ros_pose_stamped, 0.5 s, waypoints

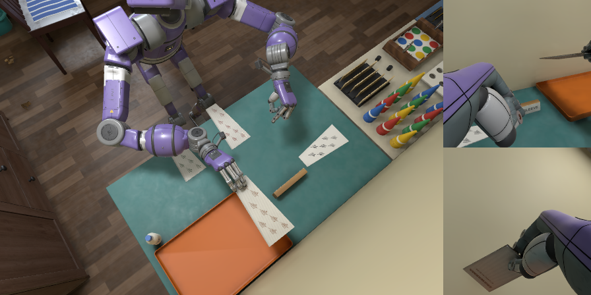R 720 -153 226, 95 0 -31, 31 0 95, 0, tips 15 40 124, 21 55 125, 5 52 124, -13 50 121. L 601 94 190, 26 -53 -81, -95 0 -31, 0, tips 21 -44 80, 18 -48 124, 7 -44 74, -10 -40 66. Base. Camera 829 -315 1021, -28 22 -93, 60 80 1
right_pose: {position: {x: 0.7199, y: -0.1528, z: 0.2264}, orientation: {x: 0.572, y: 0.572, z: 0.415, w: 0.416}}
right_gripper: {position: 0.0000}
right_thumb: {thumb_x: 0.0153, thumb_y: 0.0400, thumb_z: 0.1241}
right_index: {index_x: 0.0209, index_y: 0.0547, index_z: 0.1247}
right_middle: {middle_x: 0.0050, middle_y: 0.0522, middle_z: 0.1239}
right_ring: {ring_x: -0.0126, ring_y: 0.0500, ring_z: 0.1209}
left_pose: {position: {x: 0.6013, y: 0.0944, z: 0.1897}, orientation: {x: 0.640, y: -0.702, z: 0.299, w: 0.087}}
left_gripper: {position: 0.0000}
left_thumb: {thumb_x: 0.0213, thumb_y: -0.0437, thumb_z: 0.0804}
left_index: {index_x: 0.0176, index_y: -0.0475, index_z: 0.1245}
left_middle: {middle_x: 0.0066, middle_y: -0.0435, middle_z: 0.0742}
left_ring: {ring_x: -0.0098, ring_y: -0.0399, ring_z: 0.0661}
base: {forward: 0.0000, left: 0.0000, turn_left: 0.000}

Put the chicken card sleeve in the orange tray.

right_pose: {position: {x: 0.7697, y: -0.1813, z: 0.1405}, orientation: {x: 0.608, y: 0.591, z: 0.371, w: 0.379}}
right_thumb: {thumb_x: 0.0138, thumb_y: 0.0525, thumb_z: 0.1197}
right_index: {index_x: 0.0207, index_y: 0.0447, index_z: 0.1211}
right_middle: {middle_x: 0.0050, middle_y: 0.0455, middle_z: 0.1199}
right_ring: {ring_x: -0.0124, ring_y: 0.0488, ring_z: 0.1203}
left_pose: {position: {x: 0.6012, y: 0.0945, z: 0.1894}, orientation: {x: 0.640, y: -0.702, z: 0.299, w: 0.087}}
left_thumb: {thumb_x: 0.0217, thumb_y: -0.0444, thumb_z: 0.0807}
left_index: {index_x: 0.0174, index_y: -0.0466, index_z: 0.1242}
left_middle: {middle_x: 0.0066, middle_y: -0.0435, middle_z: 0.0741}
left_ring: {ring_x: -0.0099, ring_y: -0.0400, ring_z: 0.0663}
base: {forward: -0.0002, left: 0.0002, turn_left: 0.000}
